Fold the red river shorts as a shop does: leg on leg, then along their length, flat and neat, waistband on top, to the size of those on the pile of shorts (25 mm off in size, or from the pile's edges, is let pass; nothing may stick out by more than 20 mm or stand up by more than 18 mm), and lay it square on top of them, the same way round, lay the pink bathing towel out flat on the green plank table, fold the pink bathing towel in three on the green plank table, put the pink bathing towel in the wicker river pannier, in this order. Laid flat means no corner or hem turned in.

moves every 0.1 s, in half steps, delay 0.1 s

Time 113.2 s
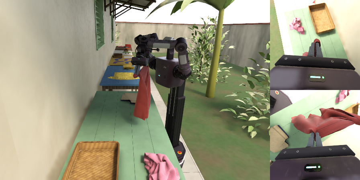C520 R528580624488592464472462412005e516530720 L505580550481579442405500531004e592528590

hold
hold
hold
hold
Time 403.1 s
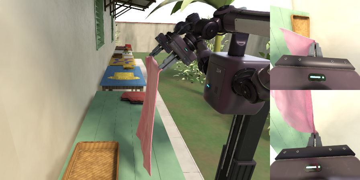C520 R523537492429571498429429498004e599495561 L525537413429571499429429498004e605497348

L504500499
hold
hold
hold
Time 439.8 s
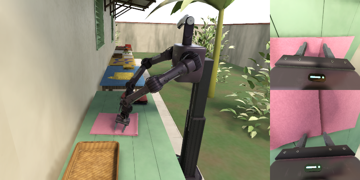C520 R475697622469595501405469503063e534581665 L472697543470595501405470503063e534582501

R498496499501500498500 L497496501
hold
hold
hold
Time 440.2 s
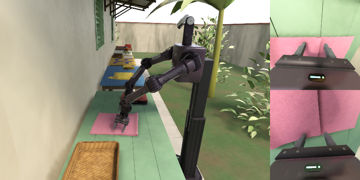C520 R474697622470596501405470503064e533581664 L472697544471596500404471503064e534582503

R502490501 L503490499
R502480501498500499497 L503480499500500500497
R502468501499500497500 L503466499501500498500
R504458499 L504456499
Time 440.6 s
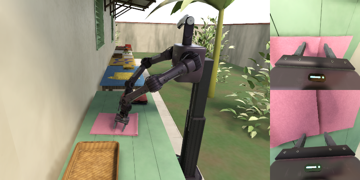C520 R474694622471596500404471503064e533580666 L472694544471596501404471503064e534580501

R503450499501500498500 L503448499499500497500
R503446499501500498494e492470510 L502446501
R502444501501500498500 L500446500501500498493
R499444502501500496495 L500446500501500496489
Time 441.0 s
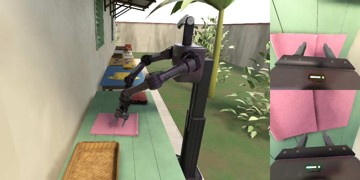C520 R474683622472596501404472503055e533574670 L472683544472596500404472503055e533575497

R497446501 L498444499e490470497
R498446499499500497496 L497446501499500497495
R496448499499500497500 L497450501499500497500
R496454501 L496454499
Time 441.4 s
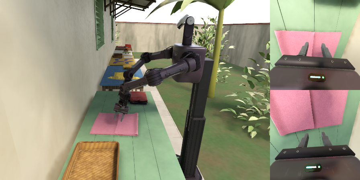C520 R473671622474597500403474503046e532568673 L471671544474597500403474503045e532568494

R498466499501500498500 L498464499501500498500
R500478500 L500476500
R500488500 L500490500
R502496501500500500497
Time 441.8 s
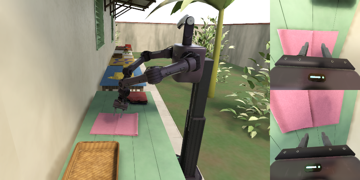C520 R472665622475597501403475503046e532565674 L470665544475597501403475503045e532564493

R503498499 L502498501
R503498499500500500497
hold
hold
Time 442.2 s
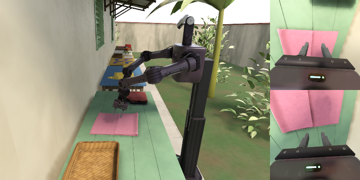C520 R472665622475597501403475503043e532565674 L470665544475597501403475503045e531564493

hold
R498490499501500498500 L501490498499500497497
R494480498499500496500 L497480497499498496496
R487466494501498492500 L491466495501498492500
R482456492499498489496 L488456492501498490500
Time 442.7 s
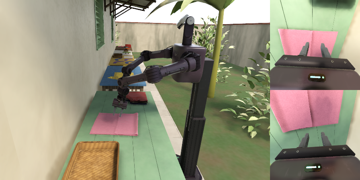C520 R471662622478598500402478503043e532564673 L469662543478598500402478502041e531563493

R478446491499498489500e479472468 L484448491500498487500
R478444491500498487494e477468461 L484444491500498487496
R477442493501498485500 L485442493500498487500
R479442493501496485497 L486442491499498485500e484470541
